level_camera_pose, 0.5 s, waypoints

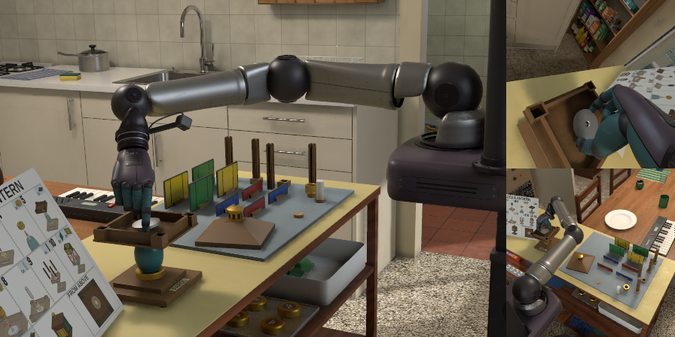R -217 462 1376, 1 100 -1, 13 -2 -99, 31, tips 15 14 124, 15 76 125, 6 45 63, -10 42 56, -22 42 51. Base. Camera 1460, -1 26 97, 100 3 0
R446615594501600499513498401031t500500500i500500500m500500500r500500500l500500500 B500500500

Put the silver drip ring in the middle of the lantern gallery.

R446617594501600499513499401017t500501500i500499500
